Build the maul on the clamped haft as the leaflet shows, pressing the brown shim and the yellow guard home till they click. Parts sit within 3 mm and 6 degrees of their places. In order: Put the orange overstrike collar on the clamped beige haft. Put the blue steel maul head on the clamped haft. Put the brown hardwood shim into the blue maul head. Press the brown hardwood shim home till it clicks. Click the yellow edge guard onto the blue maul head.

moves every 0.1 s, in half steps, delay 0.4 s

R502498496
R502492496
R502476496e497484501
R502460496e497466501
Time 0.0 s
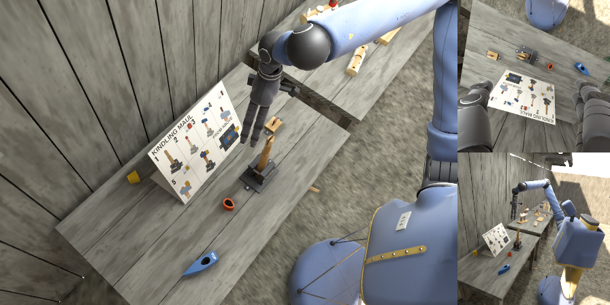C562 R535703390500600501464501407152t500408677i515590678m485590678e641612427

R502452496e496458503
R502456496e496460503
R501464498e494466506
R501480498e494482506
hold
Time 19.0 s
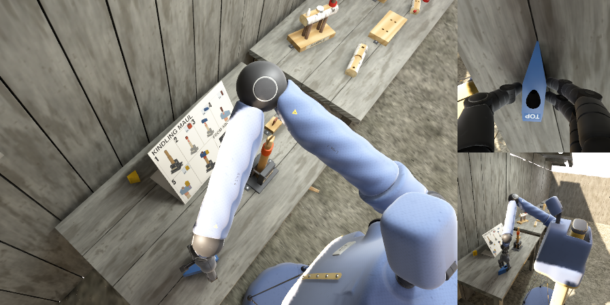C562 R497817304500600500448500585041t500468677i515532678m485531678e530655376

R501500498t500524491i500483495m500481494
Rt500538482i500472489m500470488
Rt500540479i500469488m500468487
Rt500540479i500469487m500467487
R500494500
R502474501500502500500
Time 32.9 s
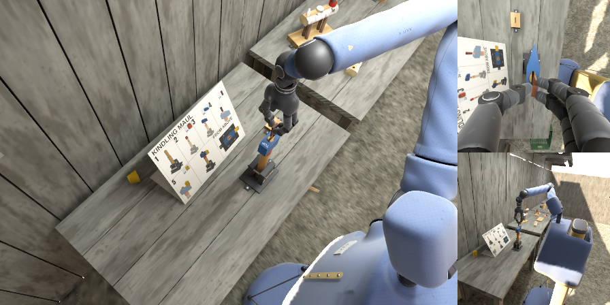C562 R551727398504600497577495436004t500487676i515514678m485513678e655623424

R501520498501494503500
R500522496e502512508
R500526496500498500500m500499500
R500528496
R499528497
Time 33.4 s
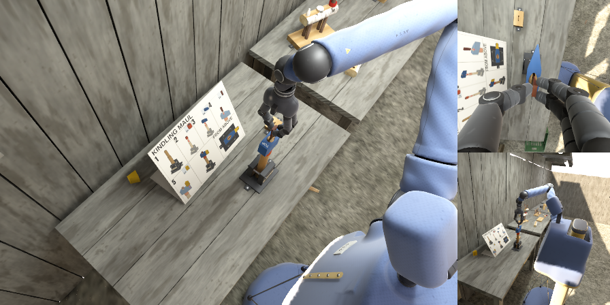C562 R552731398504600498581496442003t500487676i515514678m485513678e655624425

R501518498m500498499
Ri500498500
R500498496
hold
hold
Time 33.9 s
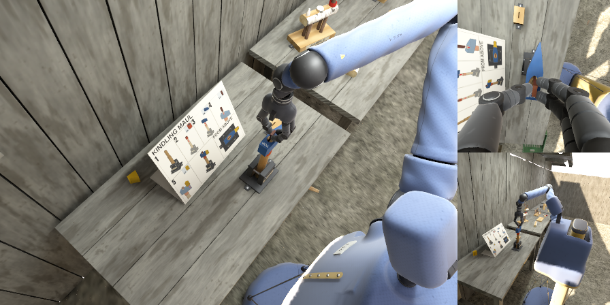C562 R552739398504600498582496443004t500487676i515514678m485514678e653627428

hold
R499502497t500504498i500496498m500497499
R499506497t500513494i500489495m500490496
R502510496t500522488i500482491m500482492
R502510496t500527485i500478490m500479490
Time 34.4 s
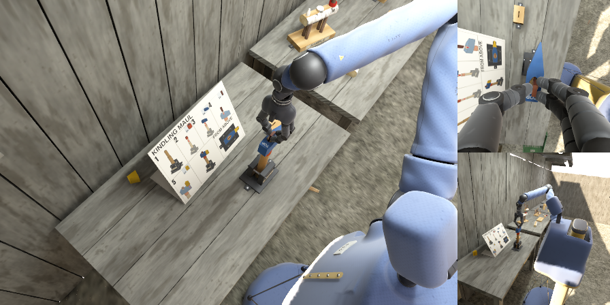C562 R552740398503600498582496443004t500487676i515514678m485513678e653628428

R499514497t500529483i500476489m500476489
R499518497t500532480i500474487m500474487
R502518496t500534477m500469483
R503514495t500533478i500484491m500470484
hold
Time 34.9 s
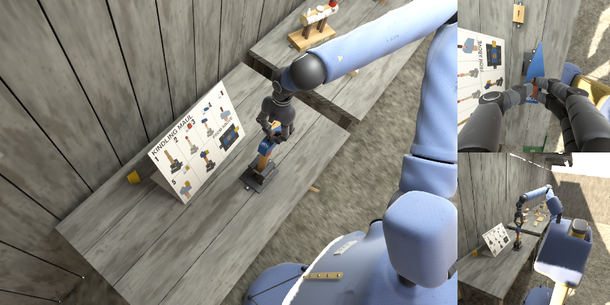C562 R552741398503600498582496443000t500490675i515512677m485512677e652629429

Rm500470485
hold
hold
R502508496
R499504497
R500500496
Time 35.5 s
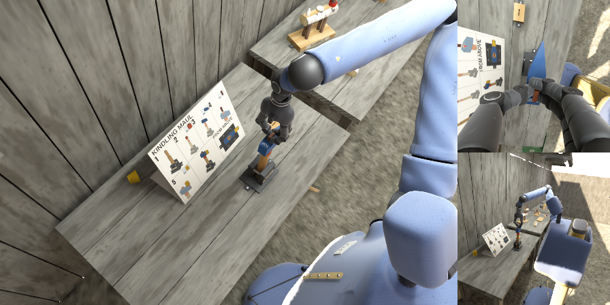C562 R551743398503600497583496444000t500492673i515500672m485513676e652630430

R500498496
R500496496
R500494496
hold
R500494496
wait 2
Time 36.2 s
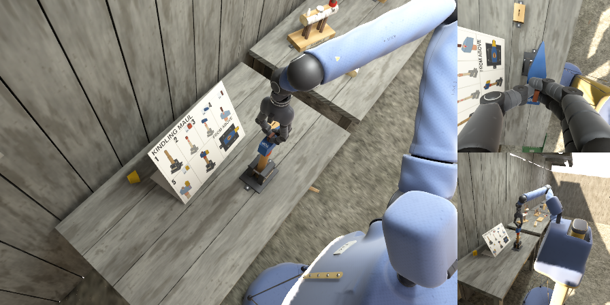C562 R551742398504600498583496444000t500492673i515500672m485513677e652630430

Rt500517491i500492496m500483493
Rt500501500i500499500m500499500
Rt500499500i500501500m500501500
Rt500498500i500503500m500502500
R501496498500502500500t500497499i500504500m500503499
Rt500492500i500513502m500508499
R499498497t500485502i500520504m500513500
Rt500486502i500519504m500509501
Rt500490502i500513503
